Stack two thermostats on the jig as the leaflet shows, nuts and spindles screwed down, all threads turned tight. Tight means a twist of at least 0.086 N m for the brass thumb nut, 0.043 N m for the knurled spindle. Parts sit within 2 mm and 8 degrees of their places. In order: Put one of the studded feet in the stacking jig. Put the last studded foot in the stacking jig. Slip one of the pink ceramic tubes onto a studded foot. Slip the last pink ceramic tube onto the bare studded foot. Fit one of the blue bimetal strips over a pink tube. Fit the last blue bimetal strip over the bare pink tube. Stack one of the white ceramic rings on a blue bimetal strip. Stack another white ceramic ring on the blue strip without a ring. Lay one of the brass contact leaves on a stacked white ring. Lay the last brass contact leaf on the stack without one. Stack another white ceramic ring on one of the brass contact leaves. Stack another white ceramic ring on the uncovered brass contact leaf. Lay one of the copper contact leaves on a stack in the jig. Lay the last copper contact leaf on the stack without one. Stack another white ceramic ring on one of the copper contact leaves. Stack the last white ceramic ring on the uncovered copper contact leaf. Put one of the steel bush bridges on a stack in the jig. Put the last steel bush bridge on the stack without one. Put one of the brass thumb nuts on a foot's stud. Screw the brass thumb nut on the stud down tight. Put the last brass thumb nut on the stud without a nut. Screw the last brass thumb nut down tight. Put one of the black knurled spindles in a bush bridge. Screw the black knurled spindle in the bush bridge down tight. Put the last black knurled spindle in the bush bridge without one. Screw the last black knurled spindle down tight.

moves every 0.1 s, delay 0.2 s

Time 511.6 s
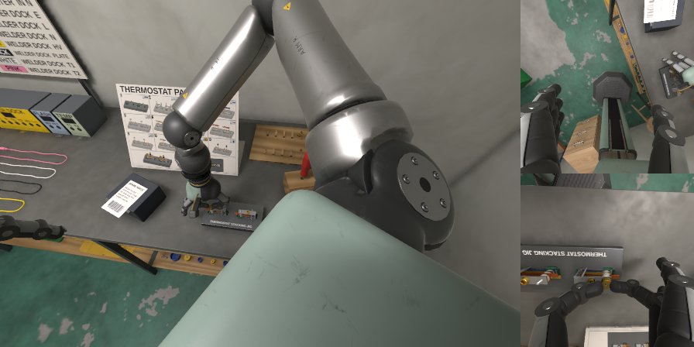C552 R461647330500600499400500503007t500486630i523578645m500511631r477584643e508525360 L415570264501600499561500579126t500576645i523426647m500426647r477426647e401486190 E448552

R501500499500504500500
R501500499500503500500
R501500499500503500500
R501500499500503500500
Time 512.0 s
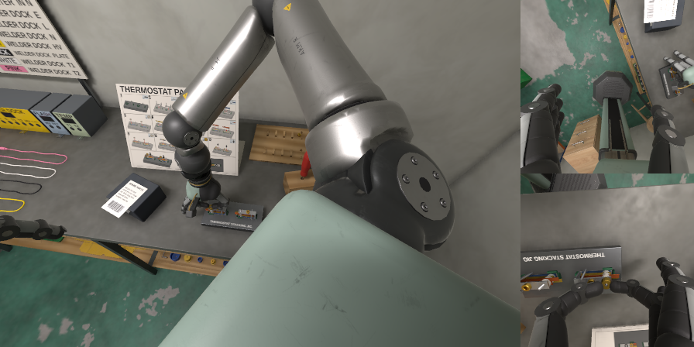C552 R461647330500600499401500511007t500486630i523578645m500511631r477584643e509525361 L415570264501600499561500579126t500576645i523426647m500426647r477426647e401486190 E448552

R501500499500504500500
R501500499500506500500
R501500499500508500500
R501500499500509500500e501505502
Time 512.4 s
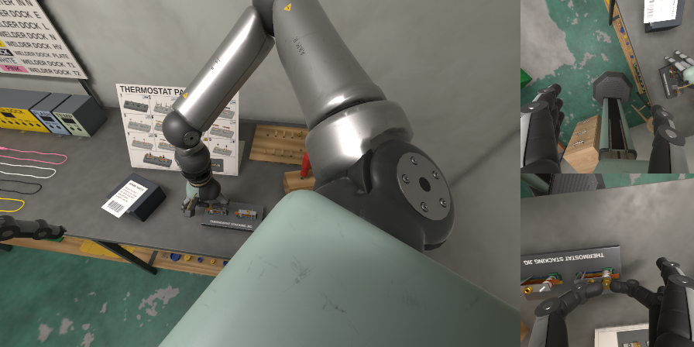C552 R461647330500600499401500516007t500486630i523578645m500511631r477584643e509525361 L415570264501600499561500579126t500576645i523426647m500426647r477426647e401486190 E448552

R501500499500507500500
R501500499500505500500
R501500499501504500500
R501500499501503500500
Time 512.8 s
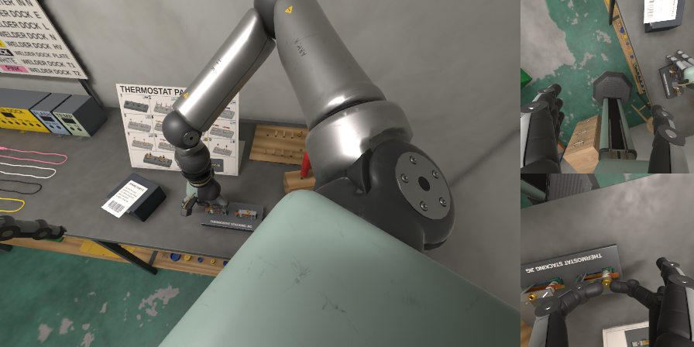C552 R461647330500600499404500527007t500486630i523578645m500511631r477584643e509526361 L415570264501600499561500579126t500576645i523426647m500426647r477426647e401486190 E448552

R501500499500503500500
hold
R501500499500504501500
R501500499500506501500
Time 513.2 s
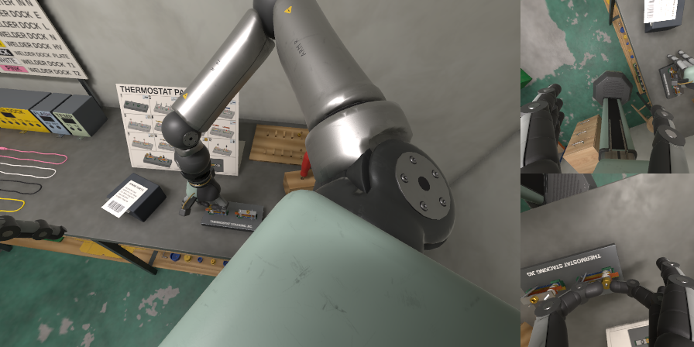C552 R461647330500600500405500532007t500486630i523578645m500511631r477584643e509526361 L415570264501600499561500579126t500576645i523426647m500426647r477426647e401486190 E448552

R501500499500507500500
R501500499500505500500
R501500499500503500500
R501500499500503500500
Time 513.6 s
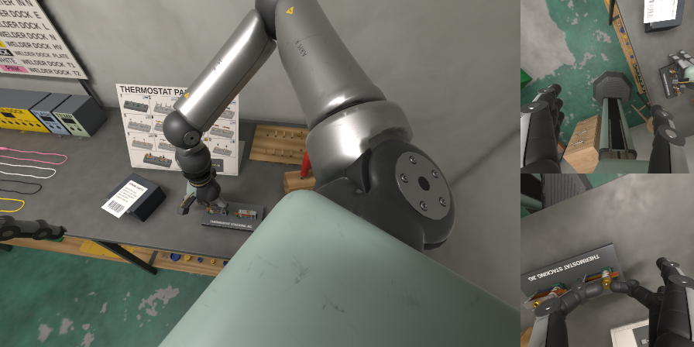C552 R461647330500600499408500539007t500486630i523578645m500511631r477584643e510527361 L415570264501600499561500579126t500576645i523426647m500426647r477426647e401486190 E448552

R501500499500503500500
R501500499500503500500
hold
hold
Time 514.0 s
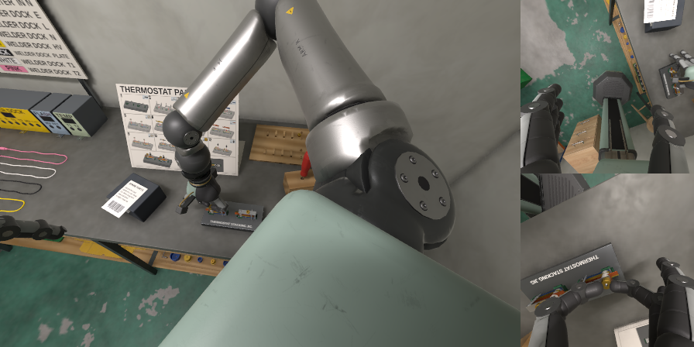C552 R461647330500600499410500543007t500486630i523578645m500511631r477584643e510527362 L415570264501600499561500579126t500576645i523426647m500426647r477426647e401486190 E448552

Rt500511493m500481487r500504498
R501500499501499500500t500504498m500493496r500501499
R501500499501497500500t500499500m500500501r500499500
R501500499500496500500m500501500
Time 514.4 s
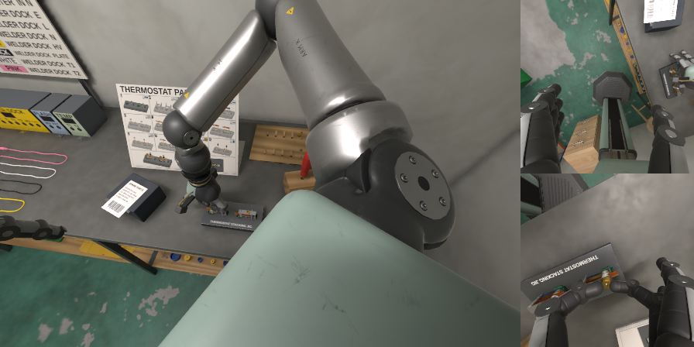C552 R461647330500600499410500544007t500486630i523578645m500511631r477585643e510527362 L415570264501600499561500579126t500576645i523426647m500426647r477426647e401486190 E448552

R501500499500490500500t500498500
R501500499500483500500m500502500r500501500
R500499499500474500500t500496500i500505498m500505500r500504498
R500499499501466500500t500495500i500511494m500508500r500508495
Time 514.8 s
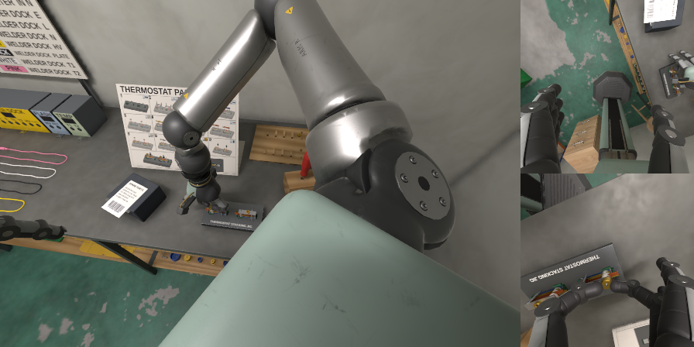C552 R461647330500600500407500536009t500485630i523578645m500512631r477584643e509527361 L415570264501600499561500579126t500576645i523426647m500426647r477426647e401486190 E448552

R500499499501463501500t500497500i500514492m500506500r500507495e497497498
R500499498501462500500i500513492m500502500r500512491
R500499499500463500500i500512492
R500499499500465500500i500510493r500507495
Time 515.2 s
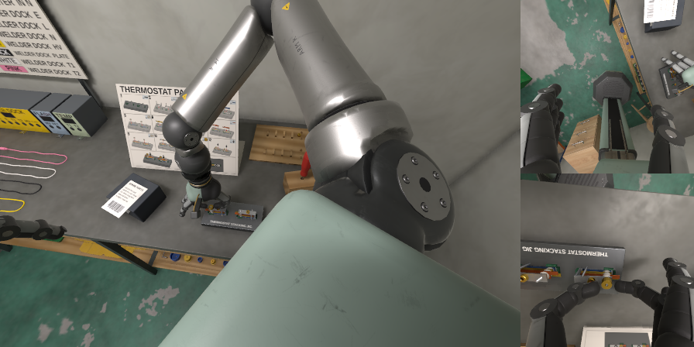C552 R461647330500600500400500491020t500481630i523587640m500518631r477589640e508525360 L415570264501600499561500579126t500576645i523426647m500426647r477426647e401486190 E448552

R501499499501475500500i500507494r500504497
R501499499500486500500r500504496
R500499499500494500500i500502498r500504496
Rt500500499r500504496
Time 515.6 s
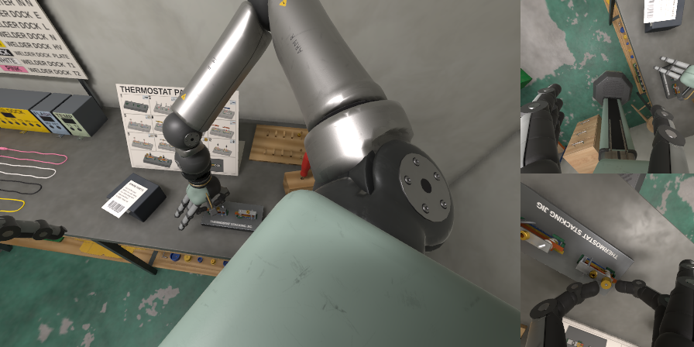C552 R461647330500600500417500445020t500480629i523600631m500518631r477598633e506522359 L415570264501600499561500579126t500576645i523426647m500426647r477426647e401486190 E448552

Rr500504496
hold
Rt500502500m500498499
Rt500505500m500494499
hold
Rt500504500m500495500r500505496
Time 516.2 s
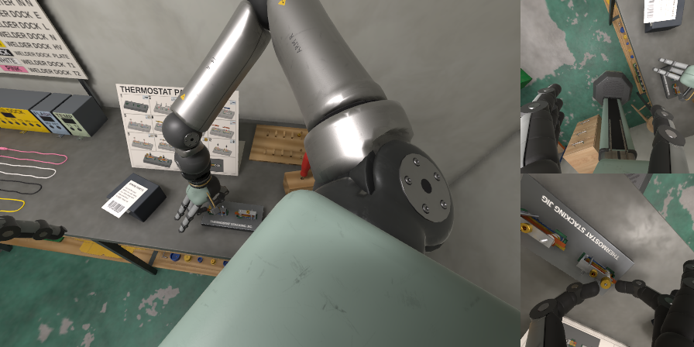C552 R461647330500600500420500440019t500481629i523602629m500518631r477598633e506522359 L415570264501600499561500579126t500576645i523426647m500426647r477426647e401486190 E448552

Rt500503500m500495500
Rt500498500m500495500
Rt500501499m500496498
R501500499t500507495i500496504m500489492r500499501
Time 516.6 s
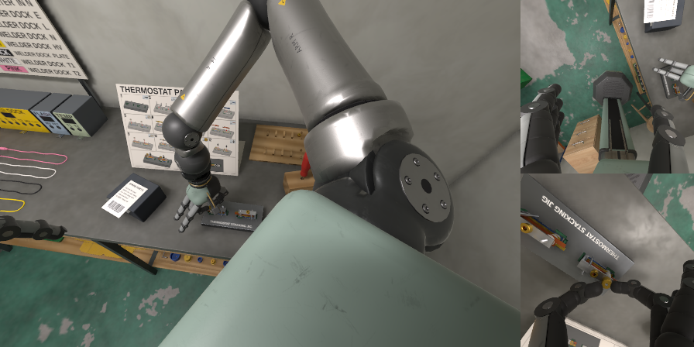C552 R461647330500600500420500441009t500485629i523602629m500512631r477600632e506522359 L415570264501600499561500579126t500576645i523426647m500426647r477426647e401486190 E448552

Rt500513492i500494505m500483487r500495504
Rt500514491i500494505m500480485r500492506
Rt500515491i500494505m500478485r500493505
Ri500494505r500493505
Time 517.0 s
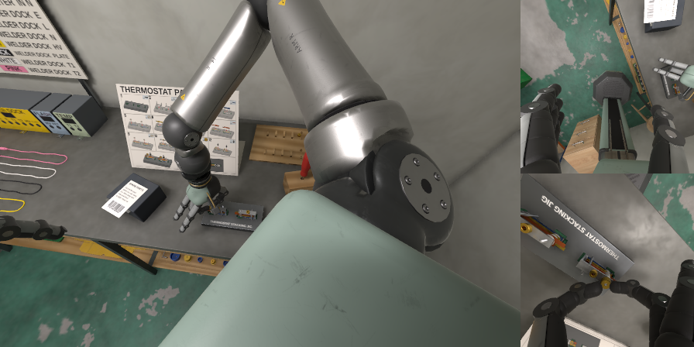C552 R461647330500600500420500441009t500484629i523600632m500511630r477600632e506522359 L415570264501600499561500579126t500576645i523426647m500426647r477426647e401486190 E448552

Ri500493505r500493504
Rr500493504
Rm500478484r500493504
Ri500496502r500493504
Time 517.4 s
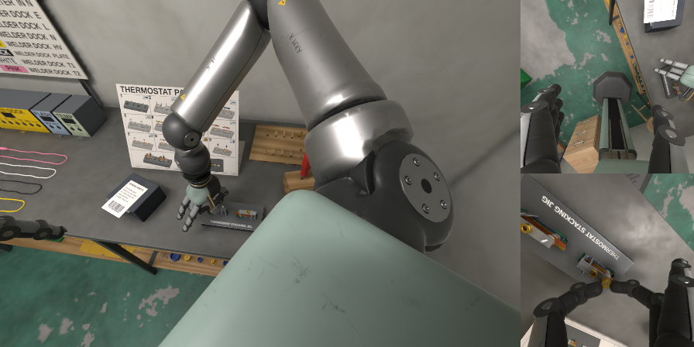C552 R461647330500600500420500441008t500485629i523592638m500511631r477590639e506522359 L415570264501600499561500579126t500576645i523426647m500426647r477426647e401486190 E448552

R501500499500503500500i500496503r500493504
R501500499500507500500i500495503r500494503
R500500499500508500500
R500500499500508500500i500501499
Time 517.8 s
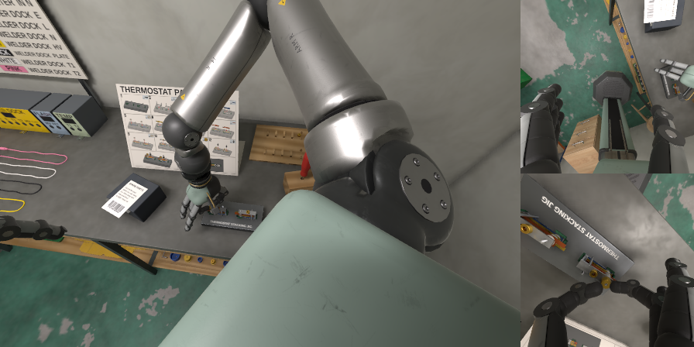C552 R461647330500600500419500442008t500485629i523587641m500511631r477582643e506522359 L415570264501600499561500579126t500576645i523426647m500426647r477426647e401486190 E448552

R501500499500508501500i500500499
R501500499500508501500i500499500
R500500499500506500500i500496502
R500500499500504500500i500495502
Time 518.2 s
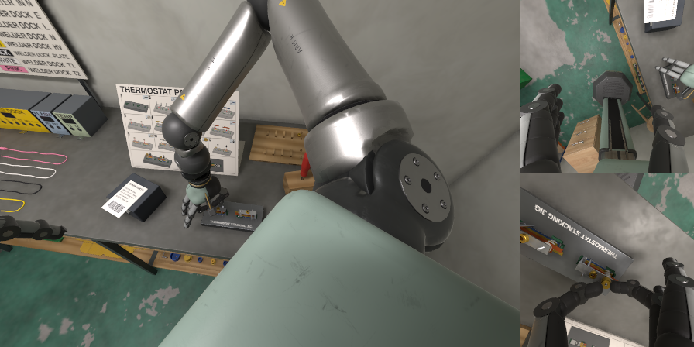C552 R461647330500600500412500452008t500485629i523585642m500511631r477578645e507523359 L415570264501600499561500579126t500576645i523426647m500426647r477426647e401486190 E448552

R500500499500503500500
R500500499500503500500
R500500499500503500500
R500500499500503500500
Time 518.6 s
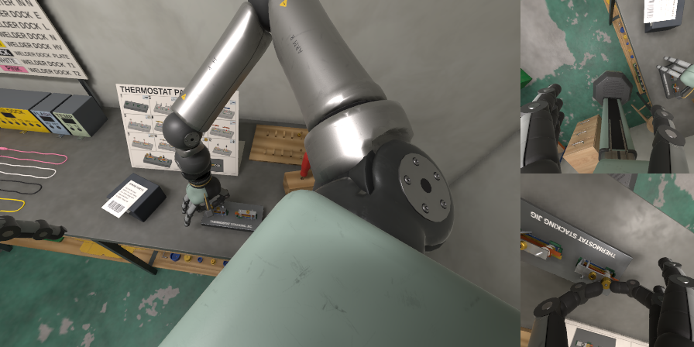C552 R461647330500600500409500458008t500485629i523579644m500511631r477578645e507523359 L415570264501600499561500579126t500576645i523426647m500426647r477426647e401486190 E448552

R501500499500505500500
R501500499500507500500
R501500499500508500500
R501499500500509500500
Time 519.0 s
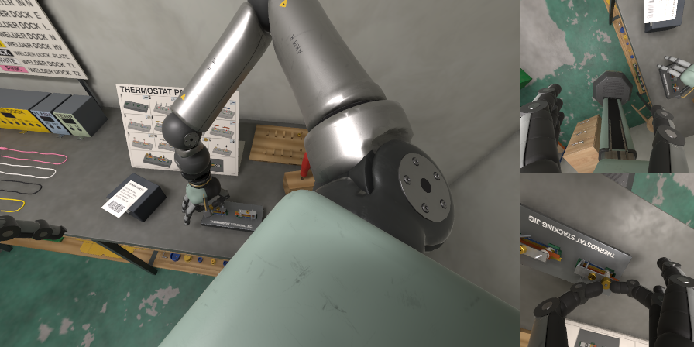C552 R461647330500600500407500463008t500485629i523578645m500511631r477578645e507523359 L415570264501600499561500579126t500576645i523426647m500426647r477426647e401486190 E448552

R501499499500508500500
R500500499500508500500e503504503
R500500499500506501500
R501499499500504501500
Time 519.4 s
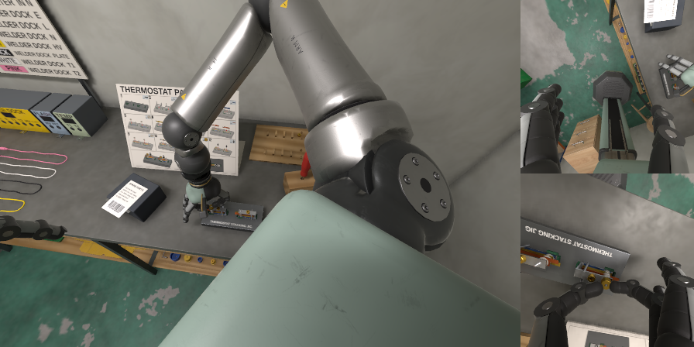C552 R461647330500600500403500475008t500485629i523578645m500511631r477578645e507523360 L415570264501600499561500579126t500576645i523426647m500426647r477426647e401486190 E448552

R501500499500503500500
R500500499500503500500
R500499499500503500500
R501500499500503500500
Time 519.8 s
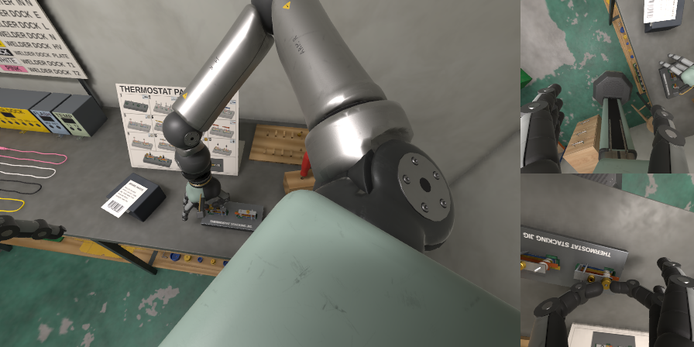C552 R461647330500600500402500481008t500485629i523578645m500511631r477578645e508524360 L415570264501600499561500579126t500576645i523426647m500426647r477426647e401486190 E448552

R501500499500503500500
R501500499500503500500
R501500499500503500500
R501500499500503500500
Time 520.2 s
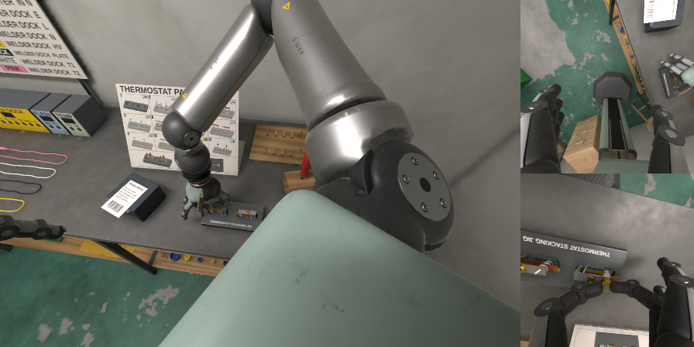C552 R461647330500600500401500485008t500485629i523578645m500511631r477578645e508524360 L415570264501600499561500579126t500576645i523426647m500426647r477426647e401486190 E448552

R501499499500500500500
hold
hold
hold
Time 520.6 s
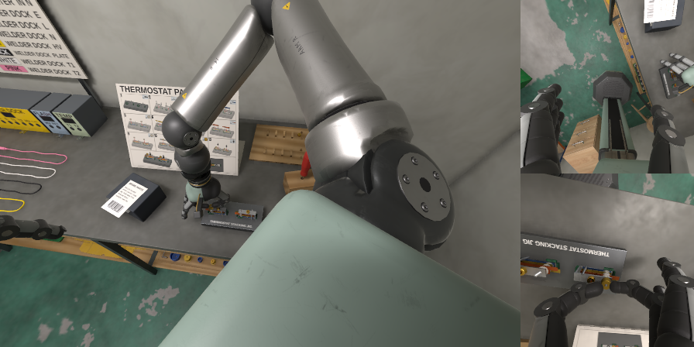C552 R461647330500600500401500488008t500485629i523578645m500511631r477578645e508524360 L415570264501600499561500579126t500576645i523426647m500426647r477426647e401486190 E448552

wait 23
Rt500509495i500499500m500486492
Rt500502499i500499500m500497499
Rt500499500i500501500m500501500
Ri500501500
Rt500498500m500501500
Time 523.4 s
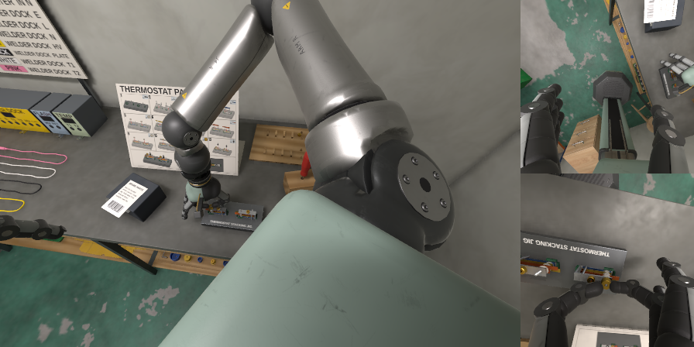C552 R461647330500600500401500487008t500485629i523577645m500511631r477578645e508524360 L415570264501600499561500579126t500576645i523426647m500426647r477426647e401486190 E448552

Rt500498500m500502500
Rt500495500m500504500
Ri500511494m500506500r500511494
Rt500497500i500514492r500516491
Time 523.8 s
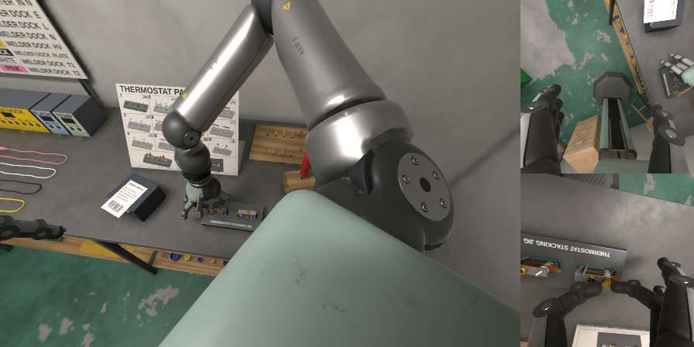C552 R461647330500600500401500487011t500484629i523579645m500512631r477578645e508524360 L415570264501600499561500579126t500576645i523426647m500426647r477426647e401486190 E448552

Rt500499500i500514492r500518488
Ri500512492r500513491
Ri500510492r500509493
Ri500507494r500505496
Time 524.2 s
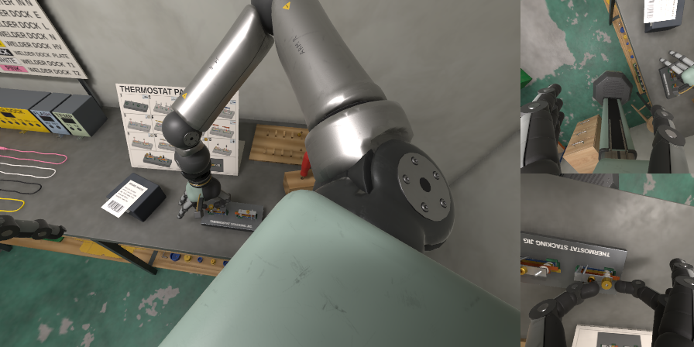C552 R461647330500600500401500487020t500480629i523593637m500518631r477595635e508524360 L415570264501600499561500579126t500576645i523426647m500426647r477426647e401486190 E448552

hold
R500498499r500502498
R500495499i500502499
R502490500r500501499
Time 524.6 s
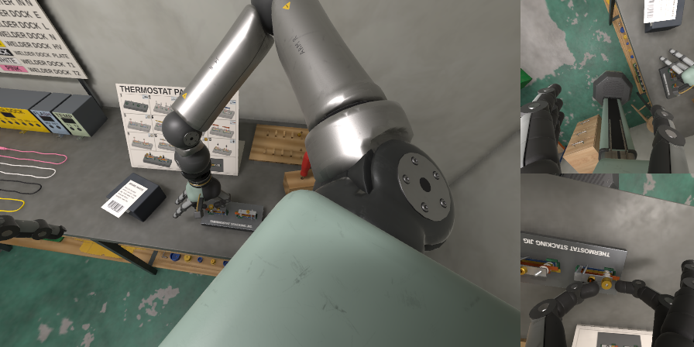C552 R461647330500600500401500487020t500480629i523601630m500518631r477601630e508524360 L415570264501600499561500579126t500576645i523426647m500426647r477426647e401486190 E448552

R505482502
R513478507
R526482518
R539490528
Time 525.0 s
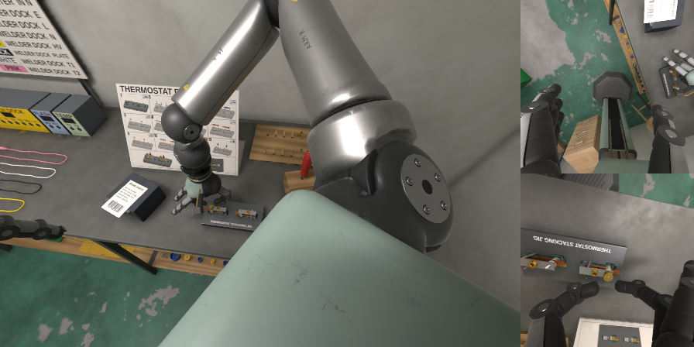C552 R462641331500600500401500487020t500480629i523603629m500518631r477603629e511522360 L415570264501600499561500579126t500576645i523426647m500426647r477426647e402486190 E448552

R546496534
R550498539
R550499541e569521499
R547500541501502499500
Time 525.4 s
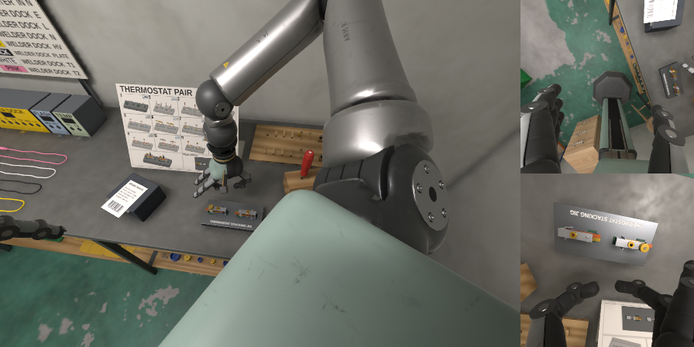C552 R479637344500600499401499487020t500480629i523603629m500518631r477603629e533520362 L415570264501600499561500579126t500576645i523426647m500426647r477426647e401486190 E448552

R546500542501506500500
R541499539501509500500
R530499529501509500500
R521499521501507499500
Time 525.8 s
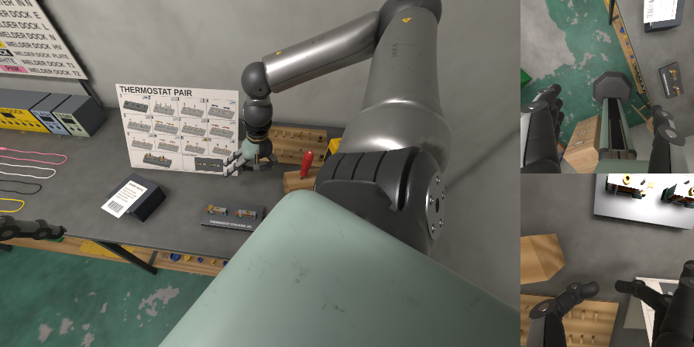C552 R499638362498600499400498493020t500480629i523603629m500518631r477603629e563532360 L415570264501600499561500579126t500576645i523426647m500426647r477426647e401486190 E448552

R516498517501506499500
R515498516501506500500
R515499516501506500500
R513499512501505500500e507515496 Le500501502
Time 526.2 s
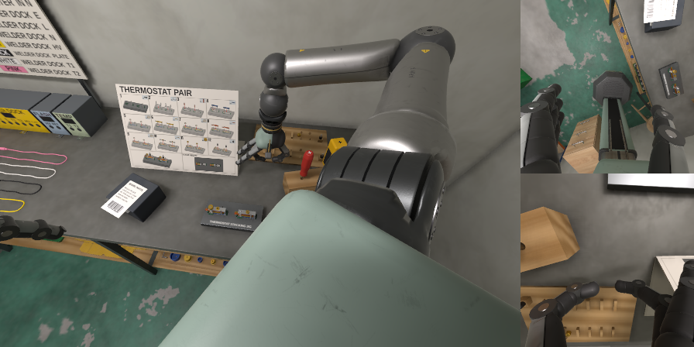C552 R507638372498600499400498503020t500480629i523603629m500518631r477603629e576545356 L415570264501600499561500579126t500576645i523426647m500426647r477426647e401487190 E448552

R509499507501503500500e503503499
R509499506500503499500e503499499
R506498506e502499499
R504498505501502500500e502499500
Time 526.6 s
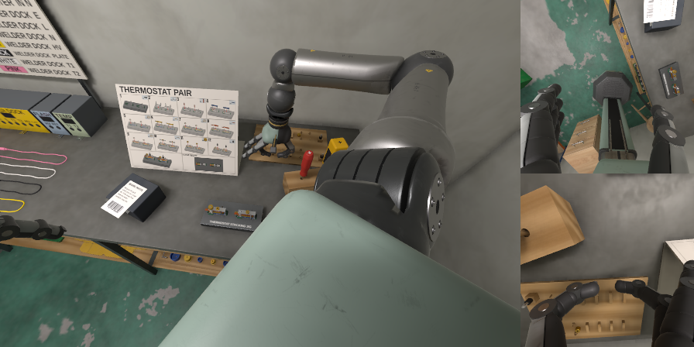C552 R512638377497600500400497509020t500480629i523603629m500518631r477603629e580554353 L415570264501600499561500579126t500576645i523426647m500426647r477426647e400487190 E448552

R505499504501502500500e502496499 Le500501502
R505498504500502500500
R506498505500502500500
R505498505501502500500
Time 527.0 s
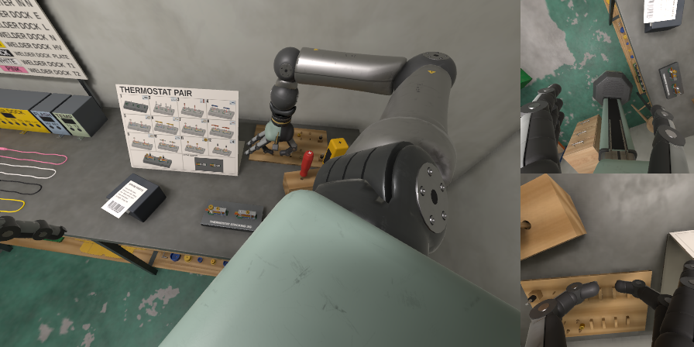C552 R514638379497600500401497512020t500480629i523603629m500518631r477603629e581554352 L415570264501600499561500579126t500576645i523426647m500426647r477426647e400487190 E448552

R504499505501502500500
R505499505500502500500
R505499504500502501500
R505499504500502501500
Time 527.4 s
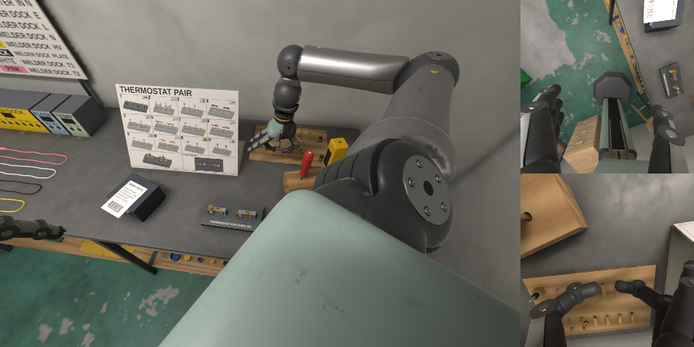C552 R516638382497600501401497515020t500480629i523603629m500518631r477603629e582554352 L415570264501600499561500579126t500576645i523426647m500426647r477426647e400487190 E448552

R505499504500502500500
R505499505500502500500
R504499505501502500500
R506499507501502500500
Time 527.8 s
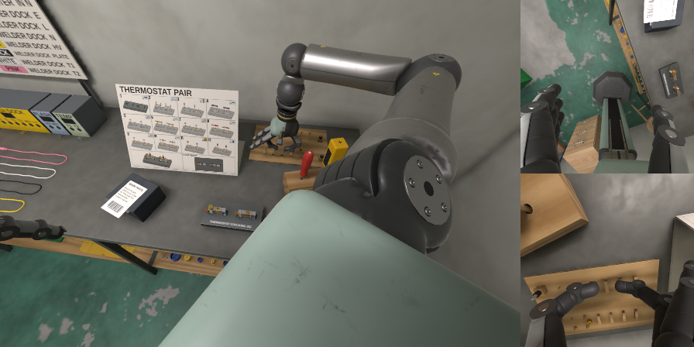C552 R518638384496600500402497518020t500480629i523603629m500518631r477603629e583555351 L415570264501600499561500579126t500576645i523426647m500426647r477426647e400487190 E448552

R517498522500507501500
R529498540500513501500
R534499550501516502500
R534501551501516502500
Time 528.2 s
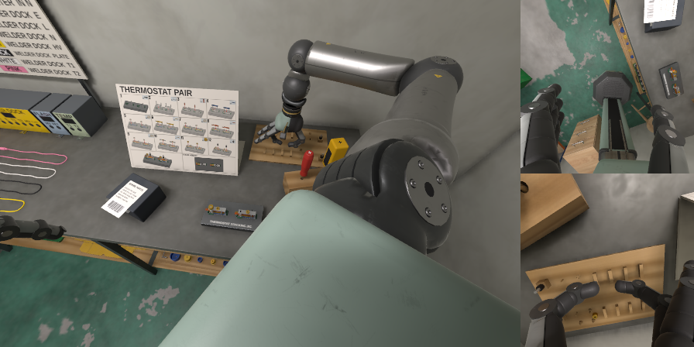C552 R523638393495600501404495526020t500480629i523603629m500518631r477603629e584556350 L415570264501600499561500579126t500576645i523426647m500426647r477426647e401487190 E448552

R530505549501516501500
R525510547502514500500
R520518538502511500500e477483515 Le500501502
R514524526502508500500e477484513
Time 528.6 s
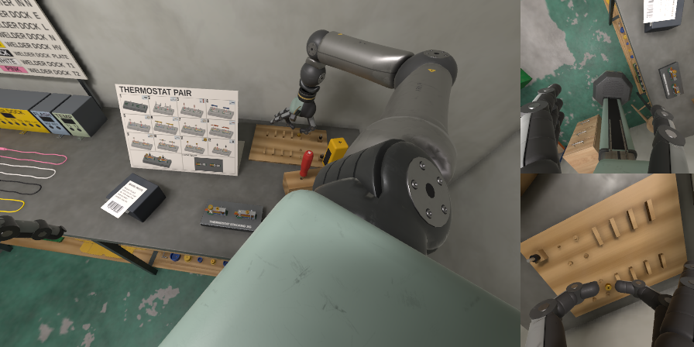C552 R536640415493600502413493548020t500480629i523603629m500518631r477603629e581554352 L415570264501600499561500579126t500576645i523426647m500426647r477426647e400487190 E448552

R510524517502505500500e481488511
R506521506501502500500e486493507
R501513500e492496504
R500504499e495497502
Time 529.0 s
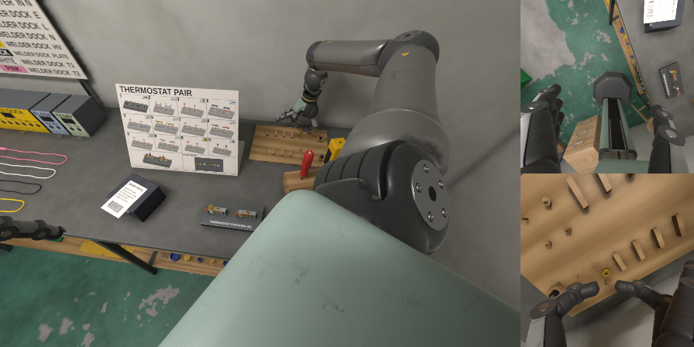C552 R542650425494600504418493557020t500480629i523603629m500518631r477603629e572548358 L415570264501600499561500579126t500576645i523426647m500426647r477426647e400487189 E448552

Re498498501
hold
hold
hold
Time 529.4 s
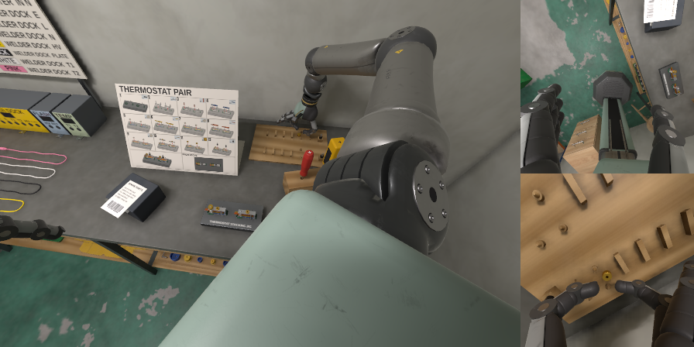C552 R542652426494600504418492557020t500480629i523603629m500518631r477603629e570546359 L415570264501600499561500579126t500576645i523426647m500426647r477426647e400487190 E448552

hold
hold
R500498497
hold
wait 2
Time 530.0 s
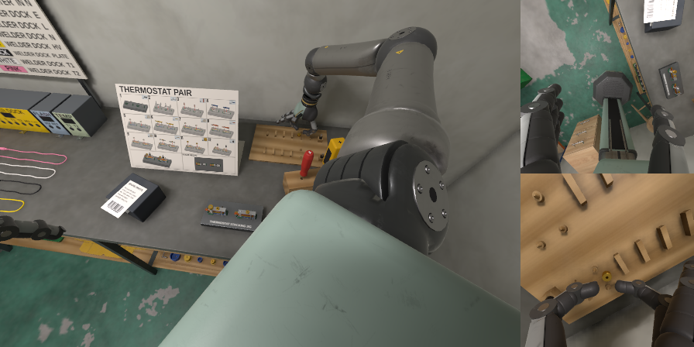C552 R542652425493600505418492557020t500480629i523603629m500518631r477603629e570546359 L415570264501600499561500579126t500576645i523426647m500426647r477426647e400487190 E448552

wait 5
R499500498
R499501498
R499501499
R499501499
R500501498e494496502
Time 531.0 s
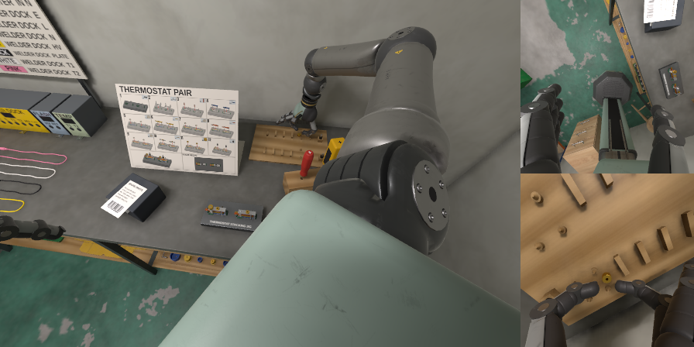C552 R542653425494600504418492557020t500480629i523603629m500518631r477603629e570546359 L415570264501600499561500579126t500576645i523426647m500426647r477426647e400487190 E448552

R500502498e496496502
R500504499e496498502
R501506498500501500500e494500503
R500503498
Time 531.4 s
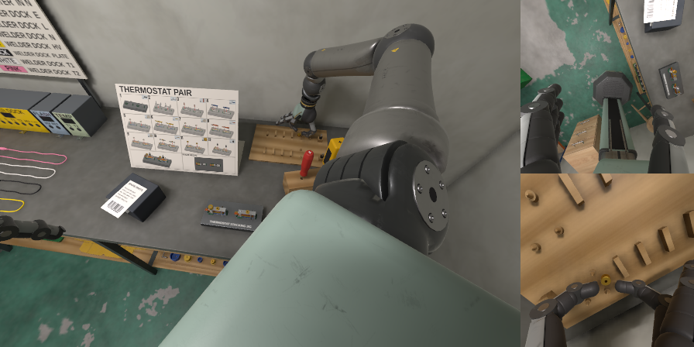C552 R541654425494600505418492557020t500480629i523603629m500518631r477603629e569545359 L415570264501600499561500579126t500576645i523426647m500426647r477426647e400487190 E448552

R500501498
hold
hold
hold
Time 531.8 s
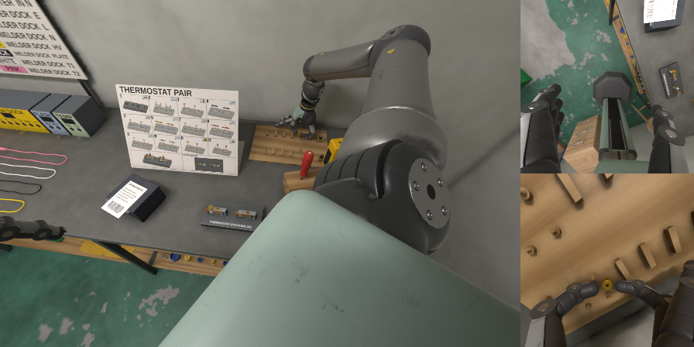C552 R541657425494600504419492558020t500480629i523603629m500518631r477603629e568546360 L415570264501600499561500579126t500576645i523426647m500426647r477426647e400487190 E448552

hold
Rt500504500m500496500
Rt500505500m500494500
Rt500505500
Rt500504500m500494500
Rt500504500m500494500
